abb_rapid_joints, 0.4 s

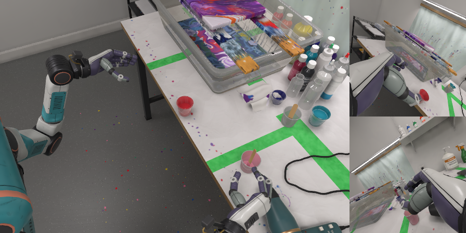R joints 38 34 -17 116 38 -33 75, 643 -114 942, 44 87 -21, 87 -36 35, 29, tips 15 25 121, 21 67 122, 4 70 122, -12 73 120, -28 76 107. L joints 19 31 37 138 44 -82 81, 503 376 957, 75 -55 -36, -59 -81 1, 87, tips 15 4 122, 21 -98 121, 4 -99 123, -12 -99 120, -28 -97 101. Torso joints 219. Camera 350 -302 1591, 25 54 -80, 90 -43 -1
T_ROB_R: MoveAbsJ [37.7,34.4,-16.9,115.9,38.3,-32.6,74.7], vmax, fine, tool0;
T_ROB_R: g_MoveTo 29.2;
T_ROB_R: Set_thumb [15.4,24.6,120.9];
T_ROB_R: Set_index [20.9,67.4,122.3];
T_ROB_R: Set_middle [4.1,70.1,122.1];
T_ROB_R: Set_ring [-12.4,72.6,119.8];
T_ROB_R: Set_little [-27.9,75.7,107.2];
T_ROB_L: MoveAbsJ [18.7,31.3,37.4,138.1,44.1,-82.4,80.6], vmax, fine, tool0;
T_ROB_L: g_MoveTo 87.2;
T_ROB_L: Set_thumb [15.1,3.8,122.1];
T_ROB_L: Set_index [21.2,-97.8,120.9];
T_ROB_L: Set_middle [4.1,-98.9,122.9];
T_ROB_L: Set_ring [-12.4,-99.0,119.6];
T_ROB_L: Set_little [-28.4,-96.8,101.0];
Set_torso [218.8];

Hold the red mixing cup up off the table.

T_ROB_R: MoveAbsJ [50.2,40.1,-31.2,102.4,55.4,-27.0,63.9], vmax, fine, tool0;
T_ROB_R: g_MoveTo 33.6;
T_ROB_R: Set_thumb [14.6,23.1,122.0];
T_ROB_R: Set_index [20.6,71.7,123.1];
T_ROB_R: Set_middle [4.1,71.9,122.9];
T_ROB_R: Set_ring [-12.4,72.5,119.8];
T_ROB_R: Set_little [-26.9,72.8,107.3];
T_ROB_L: MoveAbsJ [22.8,33.4,20.0,132.6,32.6,-82.6,80.8], vmax, fine, tool0;
T_ROB_L: g_MoveTo 87.0;
T_ROB_L: Set_thumb [15.0,3.8,122.1];
T_ROB_L: Set_index [21.2,-97.8,121.3];
T_ROB_L: Set_middle [4.1,-98.7,122.9];
T_ROB_L: Set_ring [-12.5,-99.4,119.6];
Set_torso [219.9];
